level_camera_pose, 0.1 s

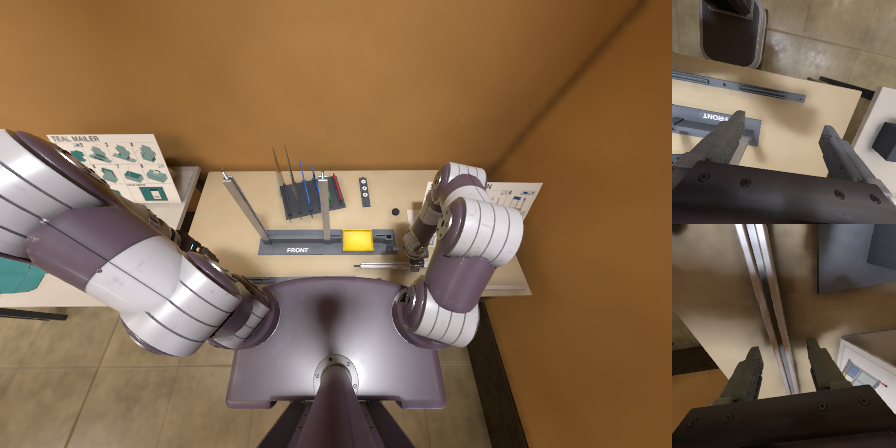R 314 871 290, 26 97 0, -2 1 100, 56. L -394 608 198, 1 100 -4, -100 1 -2, 94. Base. Head 0 62. Camera 1658, 0 88 47, 100 0 0
R578718322526597500498501600056 L402652299501600496400501498094 B500500500 E500500

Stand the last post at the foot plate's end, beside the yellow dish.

R580722322526597500498501600056 E501500
